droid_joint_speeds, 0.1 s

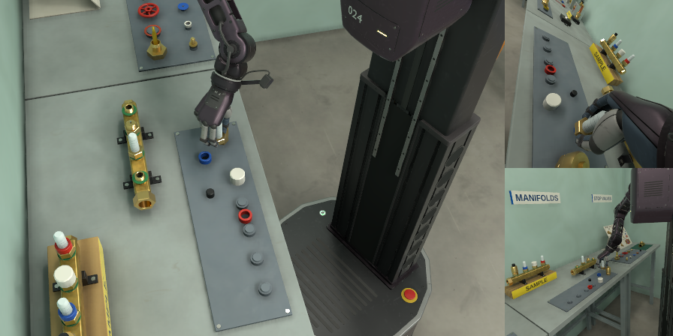R joints 48 67 -118 122 -20 -47 99, 294 -213 77, 0 -1 -100, 96 29 0, 24, tips 13 21 104, 20 57 105, 5 57 105, -8 35 48, -18 34 44. Torso joints 851. Base. Camera 786 499 1123, -38 -46 -80, -77 63 0

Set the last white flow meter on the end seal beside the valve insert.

[1.23, 0.45, -0.67, -0.75, 0.42, 2.15, -1.20, 0.89, 0.000, 0.000, 0.000, 0.000, 0.000, 0.000, 0.000, 0.000, 0.000, 0.001, 0.009, -0.011, -0.004, 0.009, -0.008, -0.012, 0.000, 0.000, 0.00]
